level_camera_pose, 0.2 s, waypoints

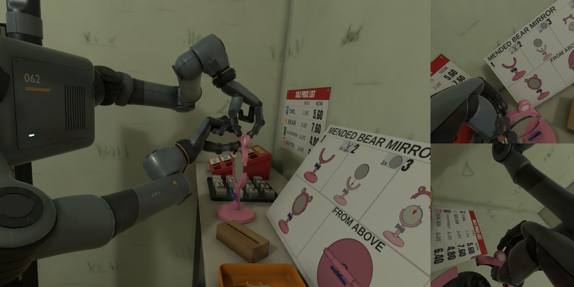R 62 96 691, 99 0 16, -10 -76 64, 31, tips 17 22 123, 26 70 125, 6 70 125, -14 43 56. L 81 78 656, -1 100 -1, -99 -1 -14, 14, tips 17 -34 122, 25 -63 123, 6 -66 123, -13 -40 65. Base. Camera 309, 1 17 99, 100 -7 0
R515524423599500516490424564031t500500500i500500500m500500500r500500500 L520520414499600499401499486014t500500500i500500500m500500500r500500500 B500500500

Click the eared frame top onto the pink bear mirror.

R515524423599500516490424564016t500510498i500494499m500496499r500499501 L520523414499600499401499487017t499507502i500500501m500502501r500500501
